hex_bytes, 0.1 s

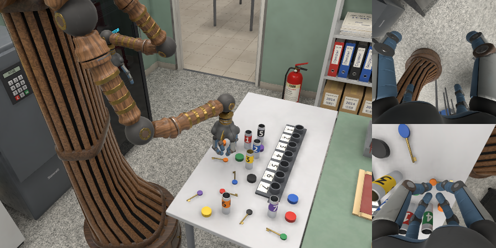R 124 1069 1156, 0 100 0, -49 0 87, 21, tips 0 -20 179, 20 0 179, 0 20 179, -20 0 179. L -507 990 1784, 0 100 0, 37 0 93, 195, tips 0 110 179, 110 0 179, 0 -110 179, -110 0 179. Base. Camera 1937, -4 61 79, 100 6 0

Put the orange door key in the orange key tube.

7FF7EE88D800800800E3D800800800800800800800800800800800800800800800800800800000800800800800800800800800800800800800800800800
